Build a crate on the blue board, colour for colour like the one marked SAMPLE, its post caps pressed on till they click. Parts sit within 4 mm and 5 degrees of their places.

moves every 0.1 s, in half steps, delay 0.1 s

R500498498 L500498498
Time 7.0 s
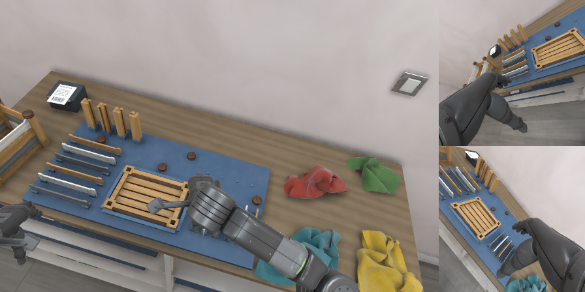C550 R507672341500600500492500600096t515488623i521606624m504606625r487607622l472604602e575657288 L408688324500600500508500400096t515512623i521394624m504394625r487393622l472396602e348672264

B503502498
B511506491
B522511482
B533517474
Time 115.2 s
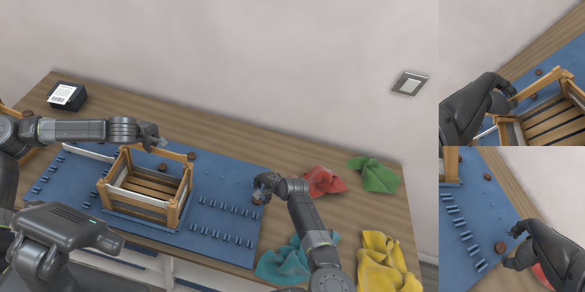C550 R567733388500600500474500596052t515513624i523580625m507580625r490540566l478539560e581669289 L468698406501600502473503404001t515461625i524445626m507445625r490457556l478458551e382662377

hold
hold
hold
hold
L496498500t501489497m499509496
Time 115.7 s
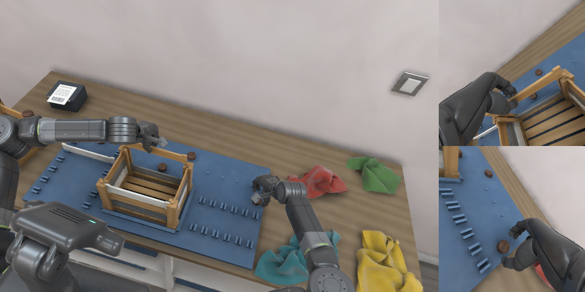C550 R567736388500600500474500596052t515513624i523580625m507580625r490540566l478539560e581670290 L468698406501600503473503404001t515461625i524445626m507445625r490457556l478458551e382662377

R494496500 L493498498
hold
hold
L497498499
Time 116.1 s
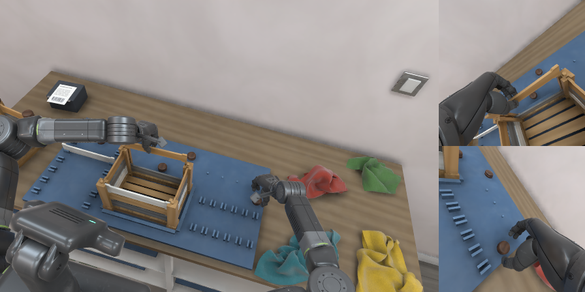C550 R567736388500600500474500596052t515513624i523580625m507580625r490540566l478539560e581670290 L468698406501600503473503404002t515462625i524445625m507446625r490457556l478458551e382662377

hold
L498498501
L496500501496504500500
L497500503491508499500
L497500503489508500500
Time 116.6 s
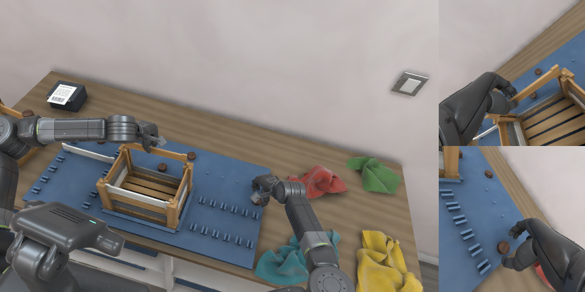C550 R567736388500600500474500596052t515513624i523580625m507580625r490540566l478539560e581670290 L468698406501600500471500404002t516462625i524445625m507446625r490457556l478458551e381662377

L499500503492506501500
L498498501
hold
hold
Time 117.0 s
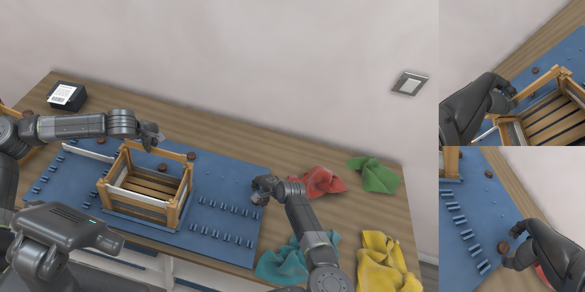C550 R567736389500600500474500596052t515513624i523580625m507580625r490540566l478539560e581670290 L468698407500600496468496405002t516462625i524445625m507446625r490457556l478458551e381663377

L497500497499500498500
L497502497
L497506499
L497508499
L497510499
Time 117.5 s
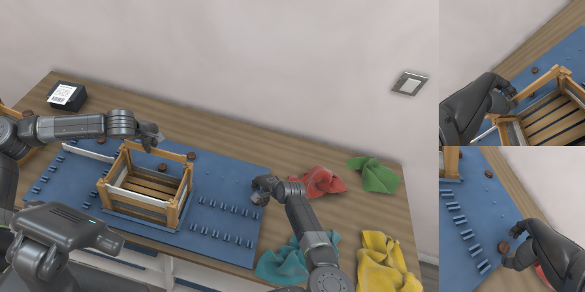C550 R567736388500600500474500596052t515513624i523580625m507580625r490540566l478539560e581670290 L468699406501600495468496405002t516462625i524445625m507446625r490457556l478458551e381664377

L497510499t500487496i499505498m499507496
hold
hold
L497498497
